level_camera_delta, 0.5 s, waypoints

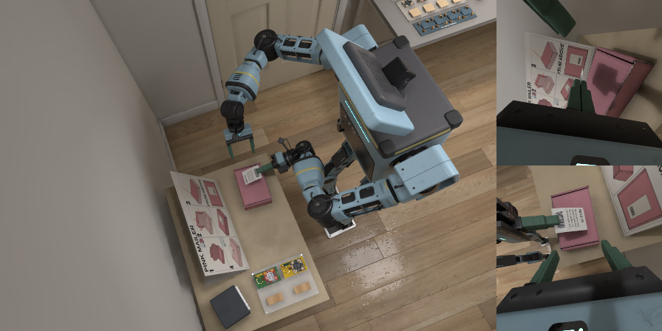R -100 1420 647, 14 86 -49, -96 -1 -28, 80. L -31 1461 580, -91 30 -27, 29 95 9, 0. Base. Camera 1576, -5 92 38, 100 5 0

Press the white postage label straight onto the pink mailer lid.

R500515475500500500460 L498516504500500500499 B500500500
